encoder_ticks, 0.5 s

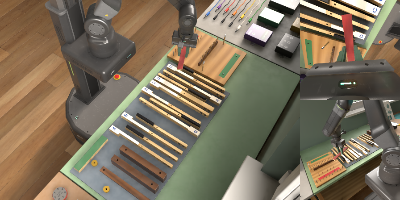R joints -32 32 105 0 44 99, 431 155 119, 0 -1 -100, -92 -40 1, 23. Torso joints 405. Base. Camera 918 -766 1258, -33 45 -83, 81 59 -1
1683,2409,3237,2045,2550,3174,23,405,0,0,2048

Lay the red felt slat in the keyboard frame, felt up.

1507,2431,3195,2048,2567,3589,0,405,0,0,2048
